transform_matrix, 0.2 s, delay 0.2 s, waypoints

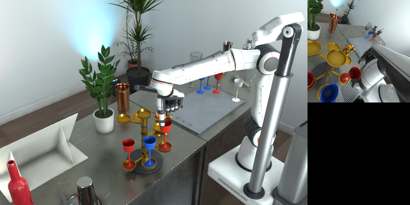R 380 291 291, -3 1 -100, 58 -81 -2, 47, tips 21 19 176, 22 113 178, 9 62 105, -14 57 94, -31 56 84. Base. Camera -532 1072 1115, 67 -52 -53, -61 -79 0
matrix: 0.814 0.581 -0.028 0.380 0.581 -0.814 0.010 0.291 -0.017 -0.024 -1.000 0.291; gripper: 0.047; thumb: 0.021 0.019 0.176; index: 0.022 0.113 0.178; middle: 0.009 0.062 0.105; ring: -0.014 0.057 0.094; little: -0.031 0.056 0.084
base: 0.000 0.000 0.000

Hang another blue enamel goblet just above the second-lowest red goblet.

matrix: 0.813 0.581 -0.016 0.425 0.582 -0.814 0.003 0.218 -0.012 -0.012 -1.000 0.321; index: 0.021 0.113 0.178; middle: 0.008 0.062 0.104; little: -0.030 0.056 0.084
base: 0.000 -0.001 0.000
